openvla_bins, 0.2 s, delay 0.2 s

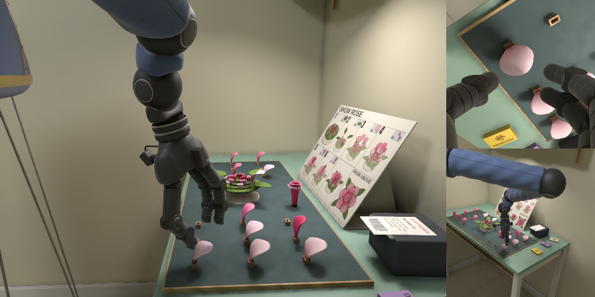R -41 142 566, 24 92 31, 49 -39 78, 50, tips 0 -37 177, 15 36 178, -15 35 178. Base. Camera 1174, -2 -97 -23

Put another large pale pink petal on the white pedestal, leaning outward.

127 128 128 128 128 128 83 128 128 128 128 128 128 128 128 128 128 128 128
